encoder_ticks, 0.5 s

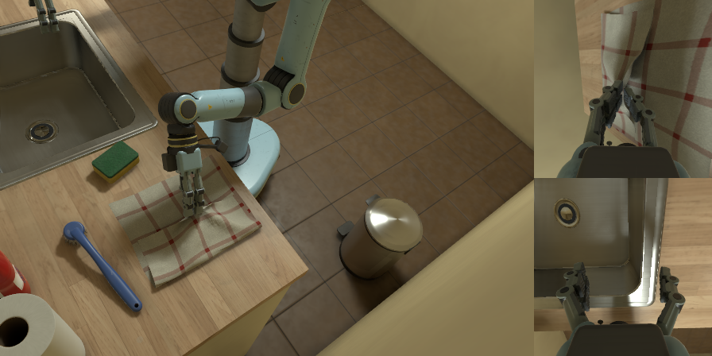R joints 31 0 88 0 -108 0, 554 -242 52, 16 0 -99, 0 -100 0, 104. L joints 17 19 94 -22 -93 -11, 503 502 47, 23 64 -73, 1 -75 -66, 2. Torso joints 546. Camera 747 888 900, -43 -36 -83, -80 58 17
2398,2049,3047,2047,814,2048,104,2239,2260,3114,1803,995,1919,2,546

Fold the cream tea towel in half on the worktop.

2398,2049,3047,2048,815,2048,104,2248,2153,3157,1808,927,1927,1,546
